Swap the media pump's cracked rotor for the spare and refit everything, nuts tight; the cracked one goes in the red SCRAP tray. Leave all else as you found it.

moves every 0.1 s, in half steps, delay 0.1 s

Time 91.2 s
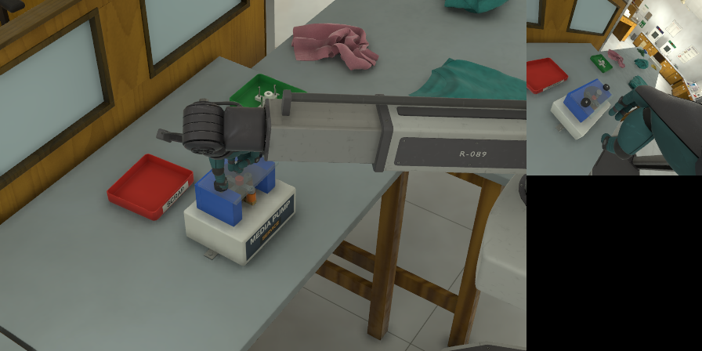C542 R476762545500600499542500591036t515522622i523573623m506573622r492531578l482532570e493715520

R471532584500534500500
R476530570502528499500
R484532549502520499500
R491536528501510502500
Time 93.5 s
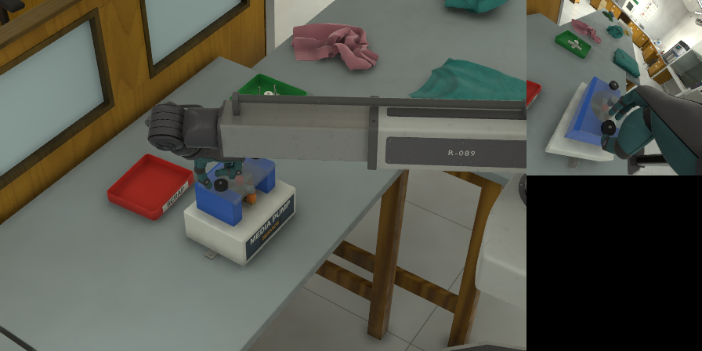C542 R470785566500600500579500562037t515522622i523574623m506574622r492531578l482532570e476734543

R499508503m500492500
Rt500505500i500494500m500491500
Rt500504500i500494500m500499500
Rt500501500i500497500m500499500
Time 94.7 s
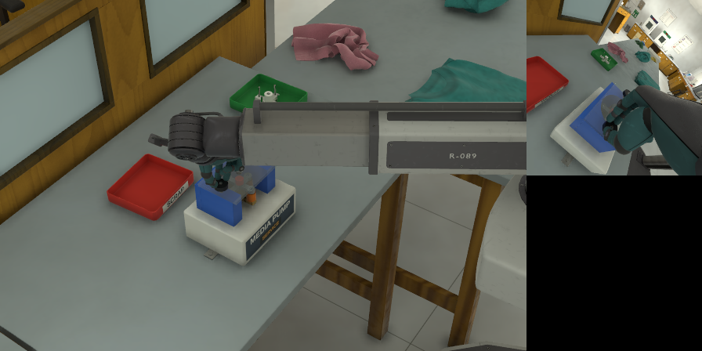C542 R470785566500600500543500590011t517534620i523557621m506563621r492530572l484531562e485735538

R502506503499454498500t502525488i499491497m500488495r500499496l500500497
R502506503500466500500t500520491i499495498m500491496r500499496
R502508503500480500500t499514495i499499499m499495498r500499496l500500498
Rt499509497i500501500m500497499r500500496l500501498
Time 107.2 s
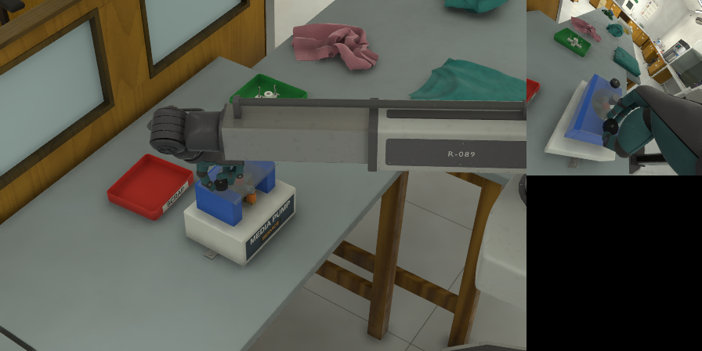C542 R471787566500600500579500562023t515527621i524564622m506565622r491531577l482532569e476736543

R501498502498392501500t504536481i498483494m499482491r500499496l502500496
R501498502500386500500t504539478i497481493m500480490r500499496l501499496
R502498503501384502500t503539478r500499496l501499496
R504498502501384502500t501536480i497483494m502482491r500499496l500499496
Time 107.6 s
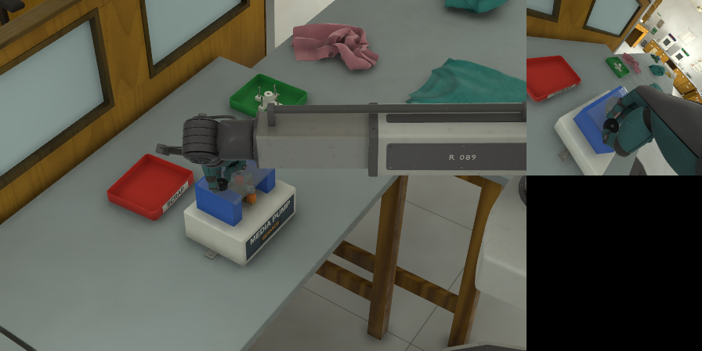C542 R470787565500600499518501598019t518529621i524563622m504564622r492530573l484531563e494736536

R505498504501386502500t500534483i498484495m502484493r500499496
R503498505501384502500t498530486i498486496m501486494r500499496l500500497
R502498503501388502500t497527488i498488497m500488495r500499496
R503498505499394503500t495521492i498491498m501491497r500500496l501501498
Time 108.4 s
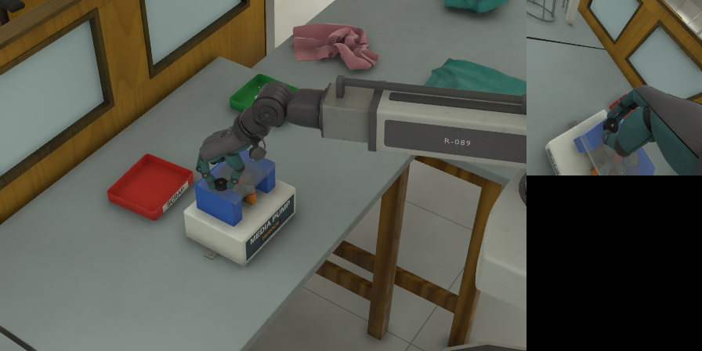C542 R471787565501600501400501507022t516529621i524565623m506566623r492528565l484531557e522735559

R500500507498386501500t499525489i498488496m500486494l500500501
R498500508498384501500t500531485i497484495m499482492
R497498506498384501500t502537481i497481494m499479490
R497498506497384499500t502538479i497480493m498478489
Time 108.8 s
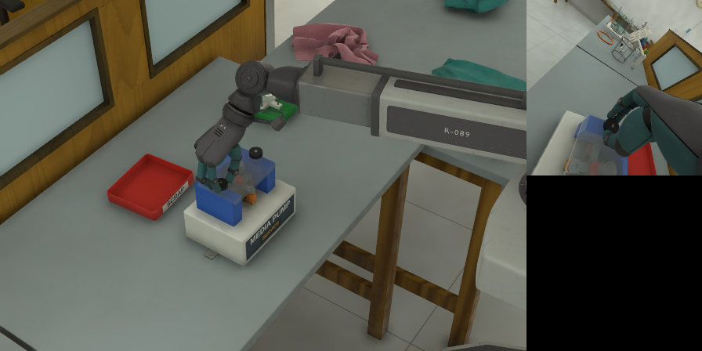C542 R471787565500600501429501429021t516529621i524564622m507566623r492529564l483531557e511736577

R495500507497384499500t502537480i497481494m499479490
R494500506499384498500t501534483i497483495m500480491
R495498503499398498500t500521492i498490497m501487495
R495500503499430498500t500504499i500498499m497497499r500500499l501500500
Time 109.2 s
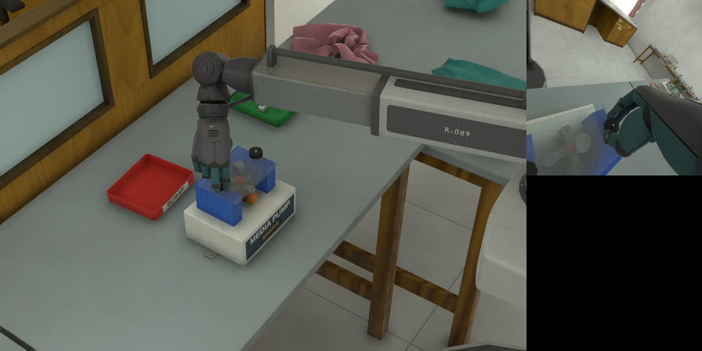C542 R472787566499600501509501400020t515530621i524564622m507567623r492529564l483531557e489736583

R497500502499462498500t501500500i500500499m498500500r500500501l501500500
R497500502500484500500t500499500i500500499m499500500r499500500l500500501
Ri499500500m499501500r500500499l499500500
Rt499499499r500500499
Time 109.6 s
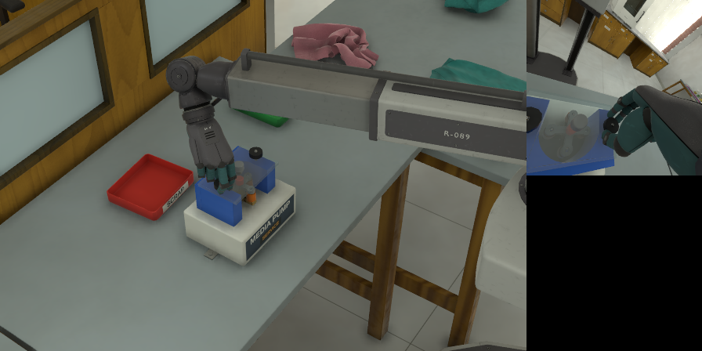C542 R471787566500600500542500409024t517528621i525566622m505568623r493529565l483531556e480736581

Rt498496499i500502500m500504499
Rt498493500i500506501m501505500r500501506l501499505
R500498500500510500500i499509501m502505500r499501507l501499507
R501498502500552500500t499497501m502502500r499500505l500500506
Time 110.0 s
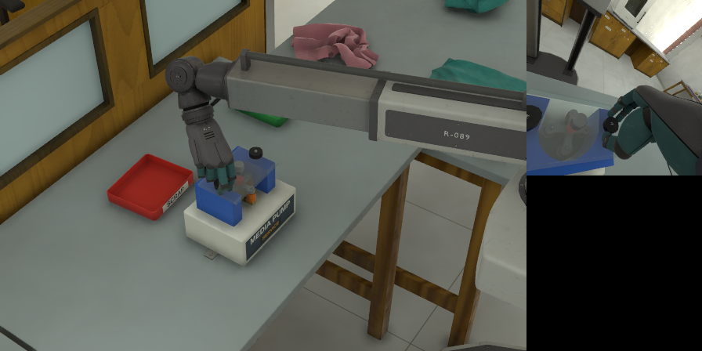C542 R471787566499600500543501410029t516526621i524568622m504570622r492529564l482531556e479736581

R502500503500594500500t500499501i500502500r499500506l499503506
R502500503500612500500i500498500r500500505l500502508
R501498502500616500500r500501503l500501506
R501498502499616503500r500501502l500500504
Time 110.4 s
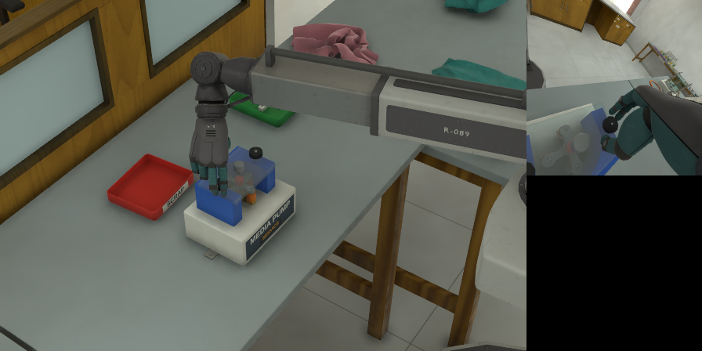C542 R471787565500600501485501401038t515521622i524575623m506573622r491529574l482532566e494736584

R501498502499614503500r500501502l500501502
R502500503501616502500l500501502
R501500502501616502500
R501498502501612502500
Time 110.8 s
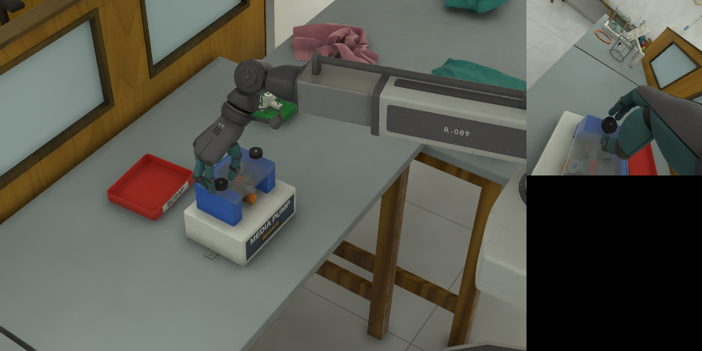C542 R471787566501600500414501449037t515521622i524573623m506573622r492531578l482532570e515735574

R501498502501610502500
R500500500504606502500
R500500500504604502500
R498500501503608501500
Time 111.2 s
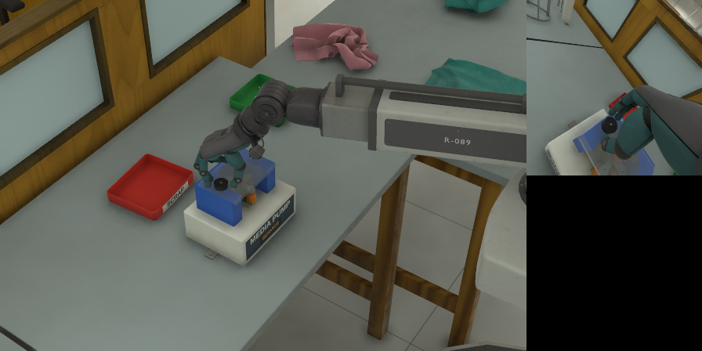C542 R471787566501600499404501529037t515521622i524573623m506573622r492531578l482532570e522735555

R499500503502612499500
R498498504503614501500
R499498505504614500500
R500500504503614498500
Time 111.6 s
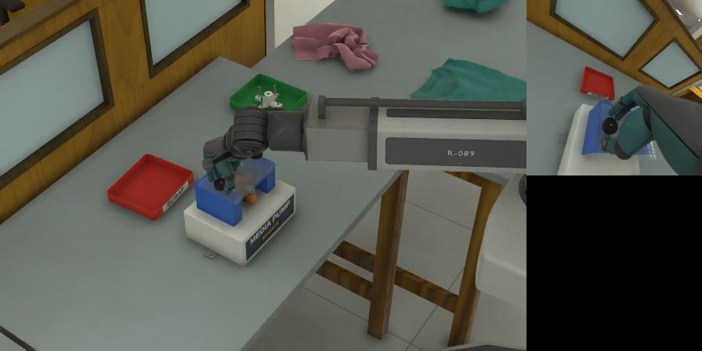C542 R471786565499600499458501591037t515521622i524573623m506573622r492531578l482532570e511735540

R499500503501616497500
R499500503501616497500
R499500503501614497500t500501500i500496499
R500500504501586497500t500504500i500492499m500496500
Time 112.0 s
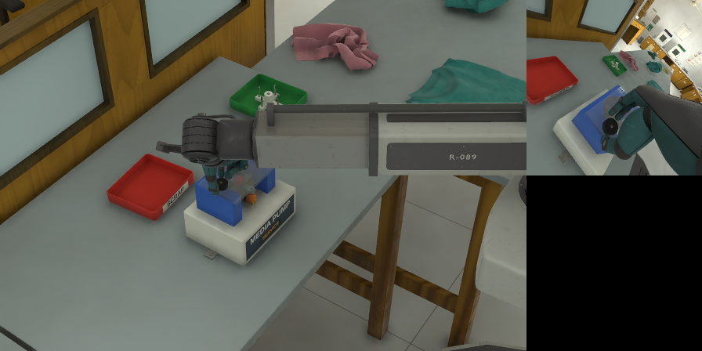C542 R471787566499600500543501590037t515521622i524573623m506573622r492531578l482532570e488736537

R500500504501554497500t500505500i500493500m500493500
R501498502499526498500i500497500m500496500
Rt500504500i500497500m500496500
Rt500504500i500498500m500496500
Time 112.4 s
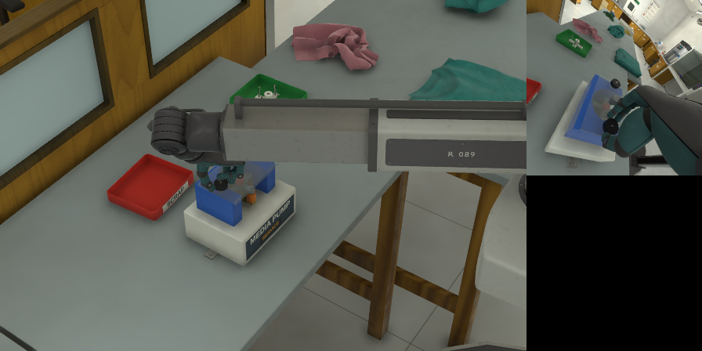C542 R471787566499600500579500562027t515525622i524566623m506568622r492531578l482532570e477736543

Rt499500500i500499500m500499500
R499500503500498500500t501515495i499493498m500494497r500500498l501500499
R499500503500462500500t503531486i498485495m499486493r500499496l501499496
R499500503500414500500t506540479i497479493m499480491
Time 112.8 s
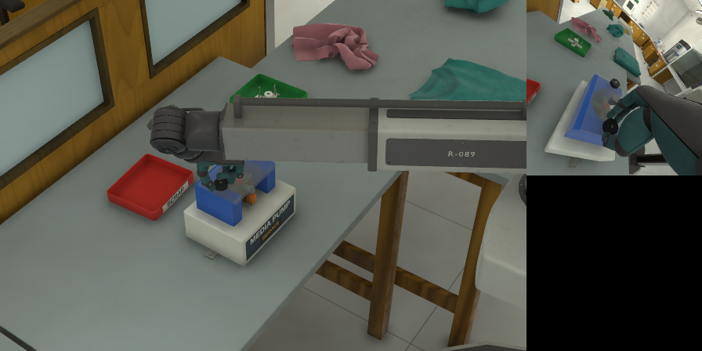C542 R471786566500600500579500562025t515526622i524565623m506567623r492531578l482532570e476736543

R501498502500390500500t506541477i497479492m499479490r500499496l502499496
R502498503500384500500t506541476i497478492r500499496l502500496
R502498503500386500500t503539478i497479492m501482491r500499496l501500496
R504498502499386503500t499536481i498482494m502485493r500499496l501499496
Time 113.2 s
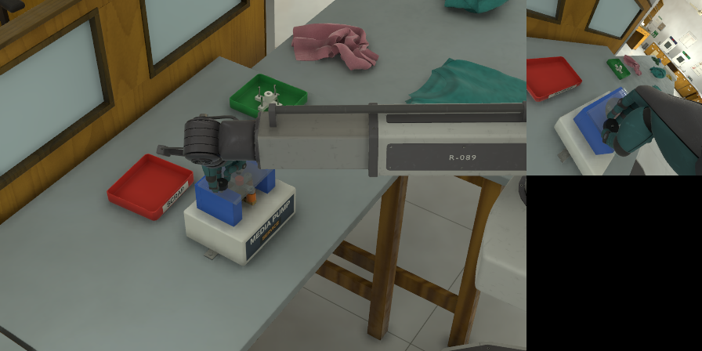C542 R470787565500600499515500599019t520530621i523563622m503564621r492530574l483531565e495736536

R502498503499386503500t497531485i498484495m502487494r500499496l500499496
R502498503501384502500t496528487i498487496m500489495r500499496l500500496
R502498503499388503500t495521492i498491498m500492497r500499496l500500497
R503498505499394503500t494515494i498493498m500495498r500499496l500500498
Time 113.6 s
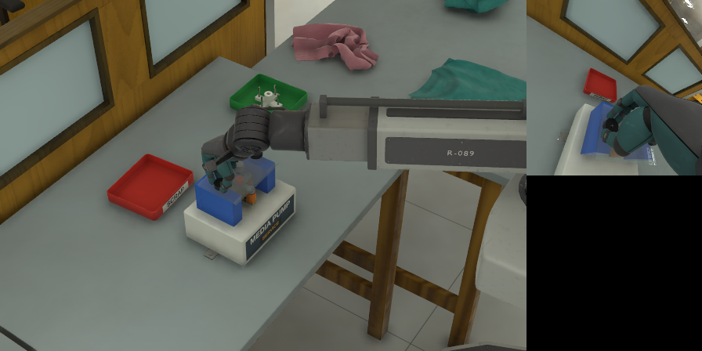C542 R471787565501600500434501575020t519529621i524563622m506565622r492528569l483531559e516735543

R502498508499396503500t494511496i499494499m501496499r500500496
R501498509498398501500t494513496i499492498m501494498
R500498507498394501500t496521492i498488497m500489496
R500500507498390501500t498528487i497484495m499485494r500501498
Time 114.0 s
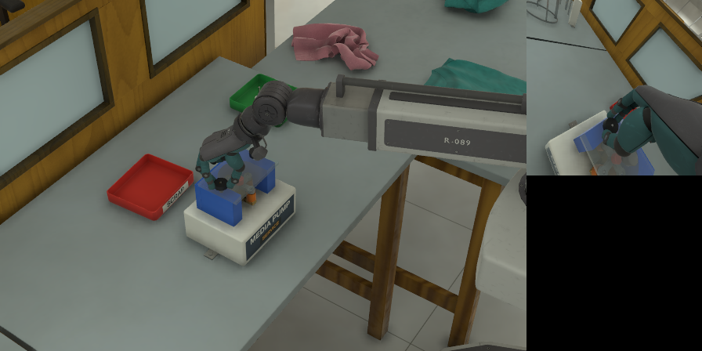C542 R471786565501600501401501515022t517529621i524565623m506567622r492528565l483531557e522735560

R498500508498386501500t500530486i497484495
R498500508497384499500t500531486i497482495m500482493
R498500508497384499500t500532485
R495500507497384499500t500530486
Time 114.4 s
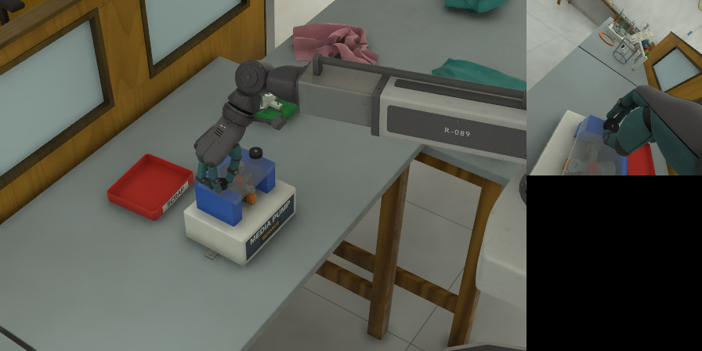C542 R471786565500600502423501436020t516530621i524564622m505566622r492529564l483531557e511735577

R497500506497384499500t499527488i496486495m499485494
R496500505499386498500t498523491i496488496m498487495
R496500505499402498500t499513496i498494499m499493498
R495500503498434497500t500501500i501499500m501499500r500500499
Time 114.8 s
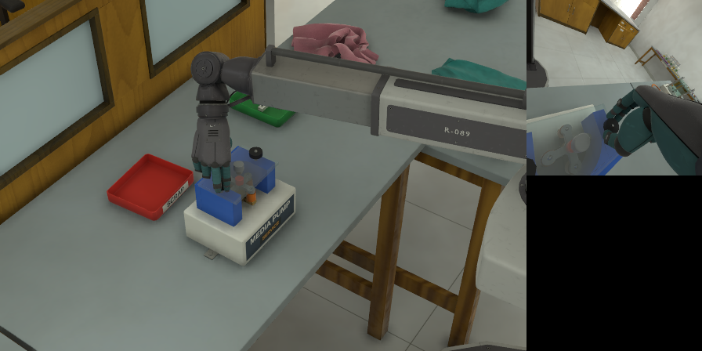C542 R472786565499600501512501401021t515530621i524563623m507567623r492529564l483531557e488736583

R495500503501464497500t501500500i501499500m501500500r500500501
R497500502t500499500i501500500m501501500r499500500
R498500501499496498500r500500499
Rt499499499i500501499m500501499r500500499
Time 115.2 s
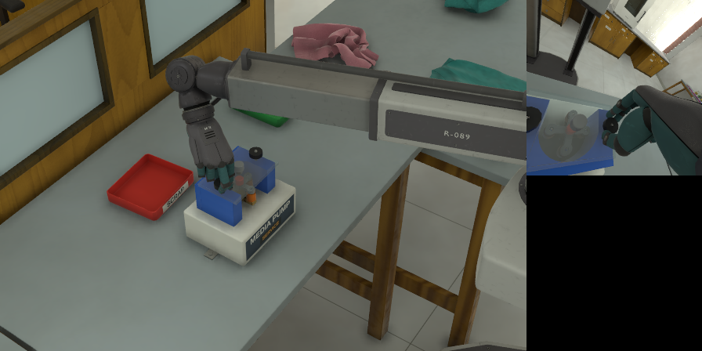C542 R471786566499600501543501410024t517528622i526565623m507568623r492529565l483531557e480736581

R499500503500500500500t499496499i500504499m500504499
Rt498493500i499510499m500507500r500500504l500501504
R499500503500518500500i499510498m499505500r499502509l500500505
R501500502500564500500t499497501i498505499m499502501l500501509
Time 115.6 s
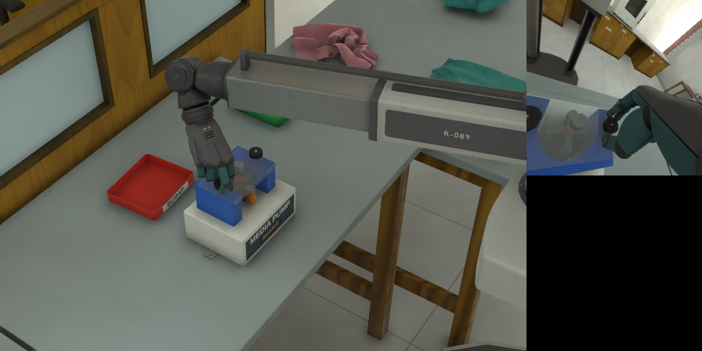C542 R471786566500600500543500410032t516524621i526569624m507573622r492529566l483531558e479736581

R501500502500600500500i498500500m499499500r499502508l499501507
R502498503500612500500l499501507
R501498502501616502500t500501500r500501503l500501505
R501498502501616502500l500501504
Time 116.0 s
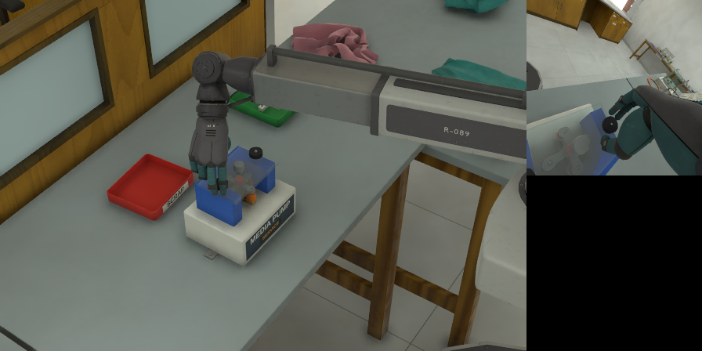C542 R471786565501600501481501402038t515521622i524574623m506574623r491531576l482532567e495736584

R501498502499614503500r500500501
R501500502499614503500
R503500501501614502500
R502498503503612501500
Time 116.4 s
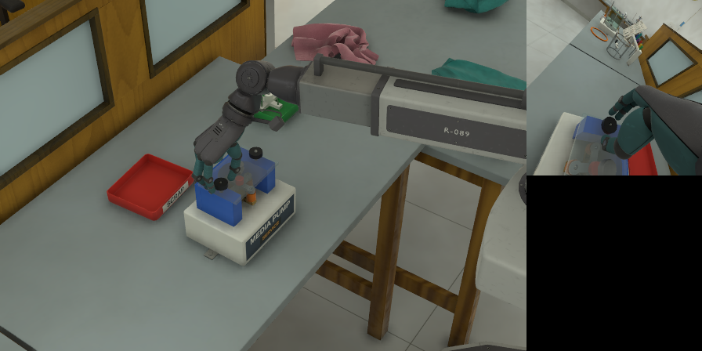C542 R471786565501600500412501452037t515521622i524573623m506574623r491531578l482532570e516735573

R501498502501610502500
R500500500502606503500
R500500500503604501500
R498500501503608501500
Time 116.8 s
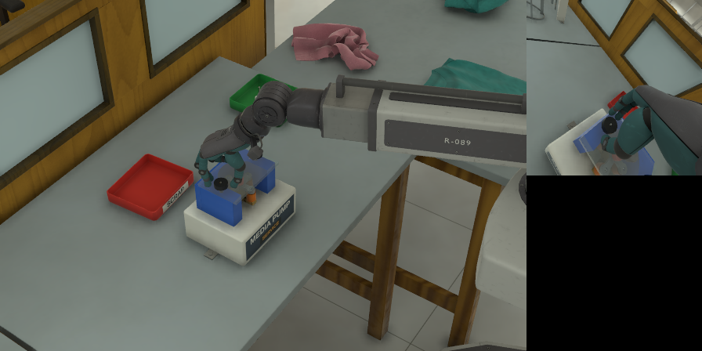C542 R471786565501600499406501533037t515521622i524573623m506574623r491531578l482532570e522735554

R498500504504614500500
R498500504503616498500
R499498503502614499500
R500500504502614499500
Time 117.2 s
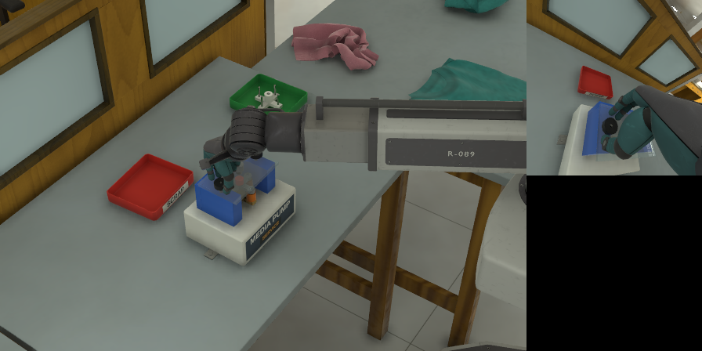C542 R471786565500600499462501593037t515521622i523573623m506574623r491531578l482532570e510735539

R500500504502616499500
R499500503501616497500
R499500503501610497500t500502500i500499500m500499500
R500498504501580497500t500505500i500496500m500495500
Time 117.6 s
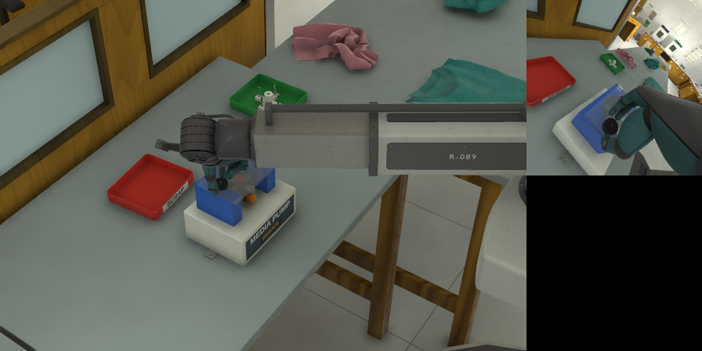C542 R471786566498600500547501588037t515521622i524573623m506574623r491531578l482532570e487735538

R500498504500546496500i500492500
R501498502498522497500t500505500i500496500m500495500
Rt500499500i500496500m500495500
Rt500499500i500497500m500495500
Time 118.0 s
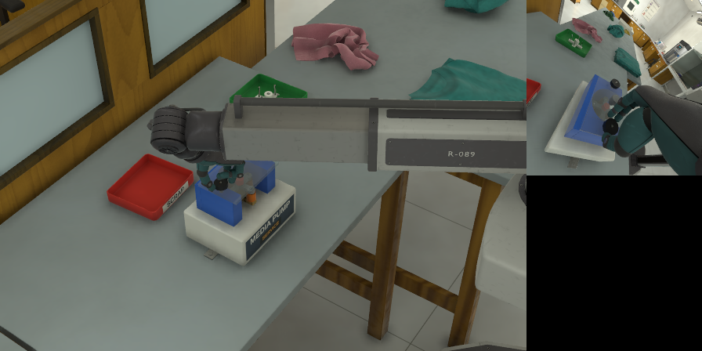C542 R471786566499600500578500562029t515525622i524568623m506569623r491531578l482532570e476736543

R499500503500500500500t501512496i499495499m500496498r500500498l501500499
Rt503527490i499488497m500490495r500499496l501499496
R499500503500492500500t503525491l502499496
R502500503500452500500t504527489i498487496m499487495r500499496l502499496
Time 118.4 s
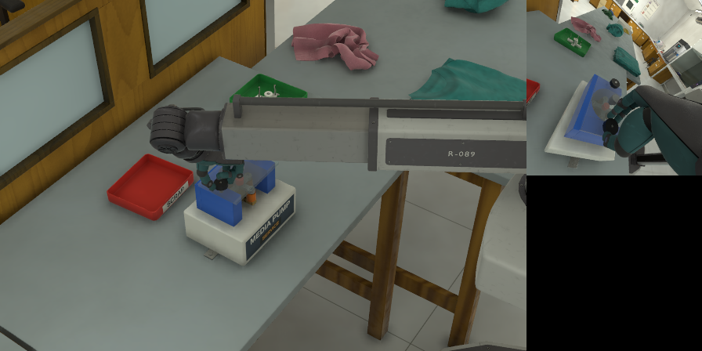C542 R471786566500600500579500561023t515528621i523564623m506566622r491531577l482532569e476736543

R502500503500408500500t504531486i497485495m499485493r500499496l502500496
R501498502500388500500t505535483i497483494m499483492r500499496l501499496
R501498502500384500500t504537481i498482494m500483492r500499496l501499496
R502498503501384502500t504539479i498480493m500482492r500499496l500499496
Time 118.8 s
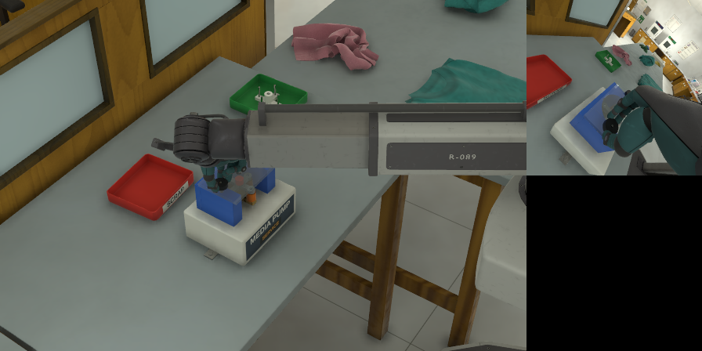C542 R471786565500600499532501595021t516528621i523564622m505565621r492530573l484531563e490735537

R502498503499386503500t503537481i498481494m500484493r500499496
R500498504498386501500t502534483i497484494m499485493r500499496l500500498
R500498504501386502500t502531486i497486495m499487494r500499496l500501498
R502498503499390503500t501527488i497488496m499489495r500500496
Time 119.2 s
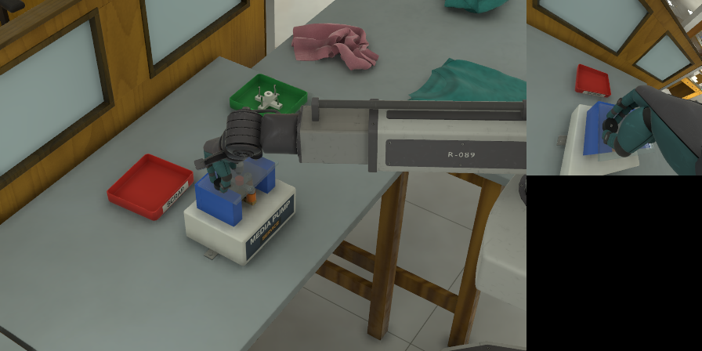C542 R471786565501600499448501586021t516528621i524564622m506565622r492528568l483530559e512735541

R502498503499394503500t500524490i498489497m500490496
R500498504499396503500t499523491m500490496r500500497
R500498507498396501500t500525489i498486496m500488495r500500497
R500500507498394501500t500526489i498485496m500487495
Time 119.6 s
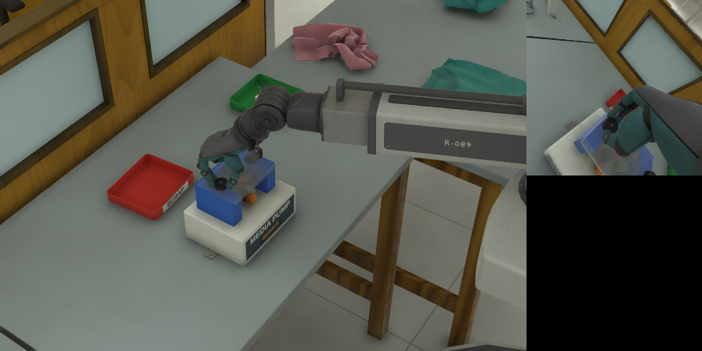C542 R471786565501600501402501520021t517529621i523565622m506566622r492528565l483531557e522735556

R499500505497390502500t500527488i498484495r500501498l501500500
R499498505496386500500t500529487i498483495m500486494
R499498505497384499500
R499500505497384499500t500529487m499485494
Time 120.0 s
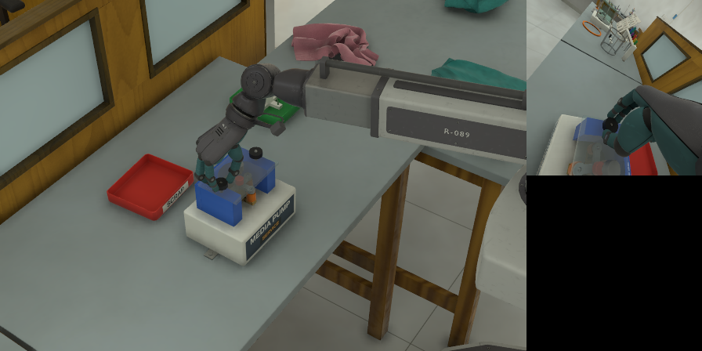C542 R471786565500600501419501441021t517529621i524565622m506566622r492529564l483531556e514735575

R499500505497384499500
R498500504497384499500
R498500504499384498500t500527488i498484495m500486494
R498500504499406498500t499513496i499493499m500493498r500500499
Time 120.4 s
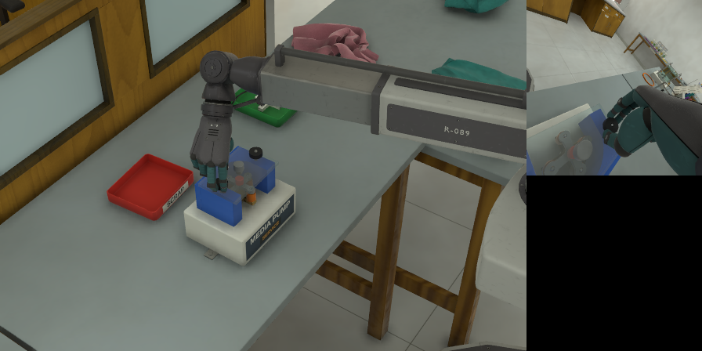C542 R471786565499600501494501400021t516530621i524565622m505566622r492529564l483531556e493735584

R498500504498442497500t501500500i500501500m501500500r500499500
R499498503501470497500t501500500m500501500r499500500
Rt500499500i500501500r500501500
R499500503499498498500m500500499r500501500
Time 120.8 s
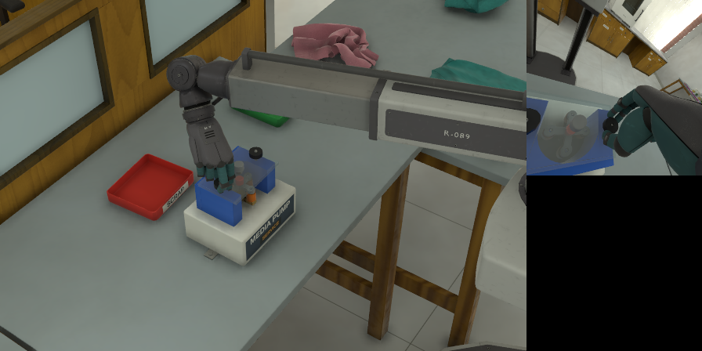C542 R471786566499600500542501409024t517528621i524567623m506568623r492528565l483531556e480735581

Rt499499500i500501500m500501500r500500499
Rt499494500i500505500m500505500r500500501l500500502
R501500502i499507500m500507500r499501505l499500506
R501500502500522500500m500506500r499501506l500499507
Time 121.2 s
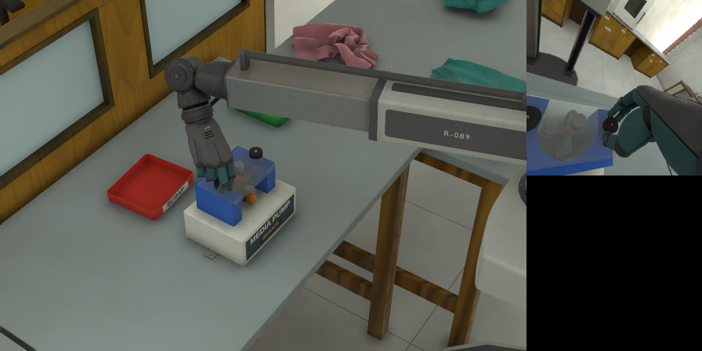C542 R471786566500600500543500410028t516526621i524569623m506569622r493529565l483531557e479736581

R501500502501568502500i500502500m500501500l499501507
R501498502501602502500i500499500r500501503l500500504
R502498503500614500500i500499500r500501503
R501498502498614501500r500501503l500501502
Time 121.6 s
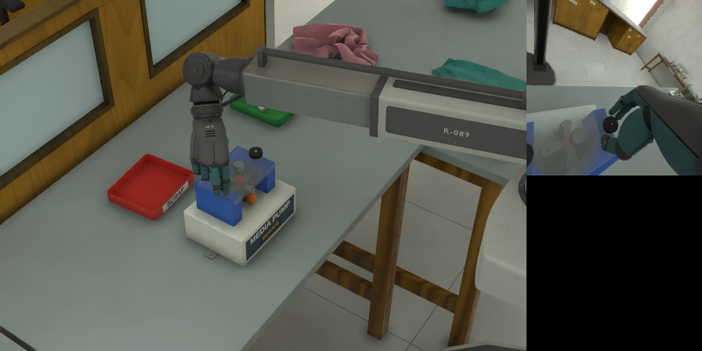C542 R471786566500600501500501400037t515522621i524574623m506574622r492530572l482531564e490735584

R501498502499614503500t500500501r500501503l500501503
R501498502501616502500r499501503
R501500502501614502500r500500503l500501505
R501500502501614502500r500500502
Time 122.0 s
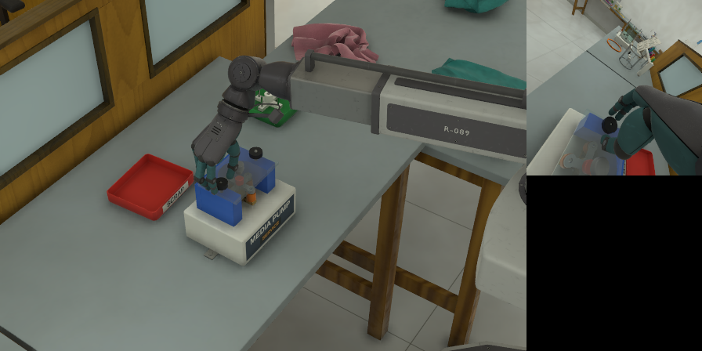C542 R471786566501600500423501436037t515521622i524573623m506573622r492531576l482532567e512735576

R501498502501612502500r500500501l500501502
R501498502502610503500l500500501
R500500500504606502500
R500500500503604501500
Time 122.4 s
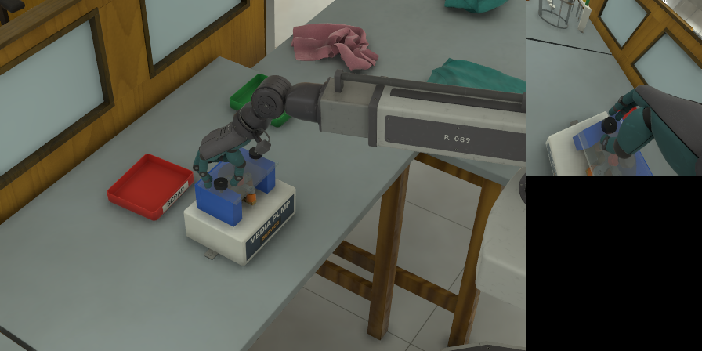C542 R471786566501600499401501516037t515522622i524573623m506573622r491531578l482532570e523735558

R498500501502608499500
R498500504503614501500
R498498504503616501500
R499498503502614499500
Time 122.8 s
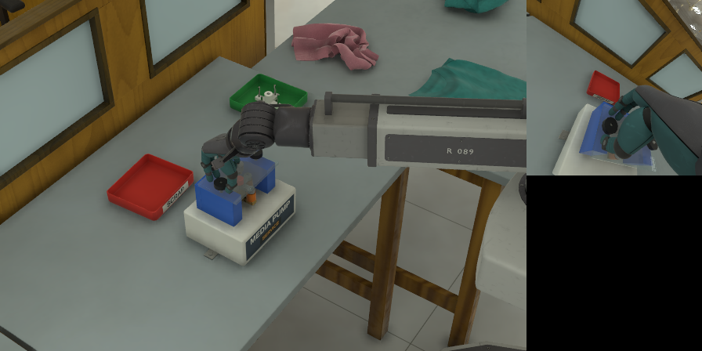C542 R471786565500600499445501583037t515522622i524573623m506573622r491531578l482532570e514735542

R499500503502614496500
R499500503502616496500
R500500504501616497500
R500500504501608497500t500503500i500499500
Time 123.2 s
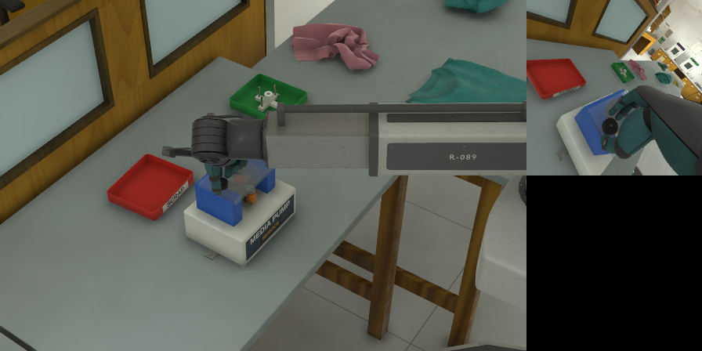C542 R471786566499600500528501596037t515522622i524573623m506573622r491531578l482532570e492735536

R499500503501578497500t500506500i500496500m501496501
R499498503501544497500i500496500m501492501
R499498503499520498500t500505499i500496500m500496500
Rt500500499i500495500m500495500
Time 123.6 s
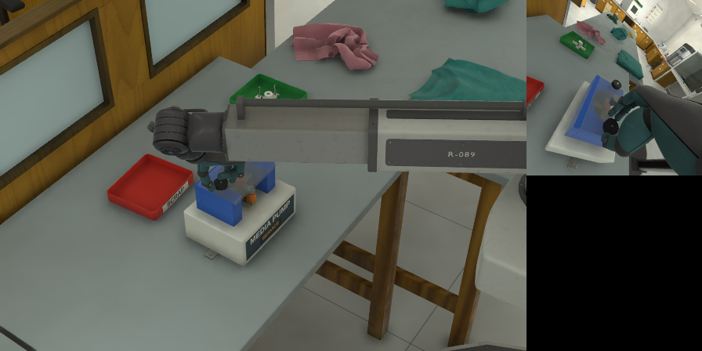C542 R471786566499600501576500565031t515525622i524571623m506571623r491531578l482532570e477736542

hold
Rt501510497i500496499m500495498r500500499
R501500502500488500500t503529489i498488497m499486494r500499496l501500497
R501500502500446500500t506543478i497480493m499478489l502499496
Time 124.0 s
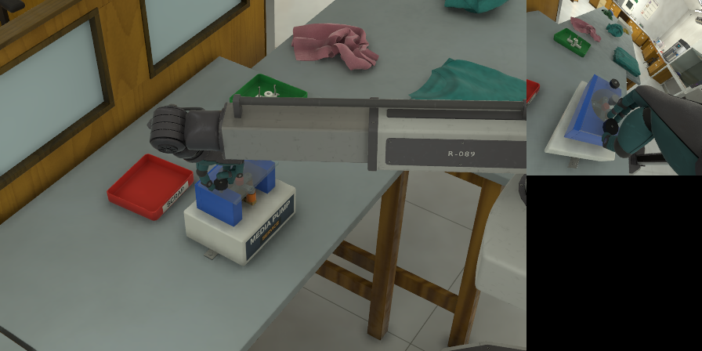C542 R471786566500600500579500561025t515526622i524566623m507566623r491531578l482532570e476735543

R501498502500406500500t506544474i497478492m499476488r500499496
R501498502500388500500t505544474r500499496l502500496
R502498503500384500500t503541477i498480493m498477489r500499496l501499496
R504498502500384500500t499537481i498483494m504482491r500499496l501499496
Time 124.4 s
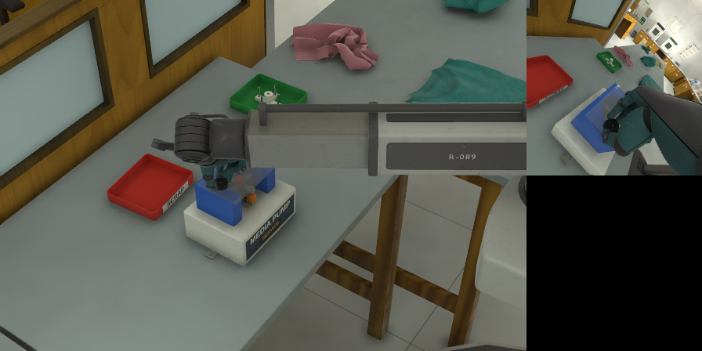C542 R470786566500600500531501595018t520530621i523563622m501563622r492530574l483531566e490735537

R504498502501384502500t496532485i498486496m504485493r500499496l501499496
R502498503499384503500t494525490i498491498m499488495r500499496l501500496
R502498503499384503500t492518493i498495499m500492497r500499496
R503498505499390503500t492513495i499497499m500494497r500499496l500500498
